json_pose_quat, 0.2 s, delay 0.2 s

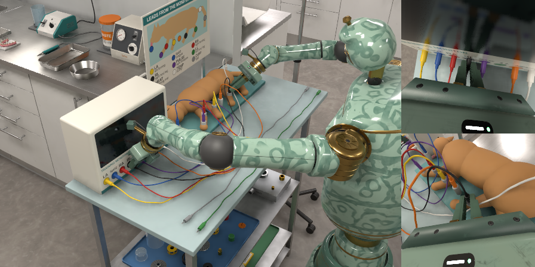R 662 -230 71, 50 65 -57, 79 -61 0, 11. L 695 349 54, 56 9 -82, -7 -99 -15, 10. Base. Camera -142 1184 1003, 46 -67 -58, -83 -55 -2
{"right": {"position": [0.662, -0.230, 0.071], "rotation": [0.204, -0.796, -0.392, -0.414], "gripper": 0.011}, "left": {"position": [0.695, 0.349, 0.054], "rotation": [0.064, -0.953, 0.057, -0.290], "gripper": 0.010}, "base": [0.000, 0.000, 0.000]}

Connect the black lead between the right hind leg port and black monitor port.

{"right": {"position": [0.661, -0.229, 0.072], "gripper": 0.022}, "left": {"position": [0.693, 0.349, 0.054], "rotation": [0.062, -0.955, 0.056, -0.286], "gripper": 0.021}}
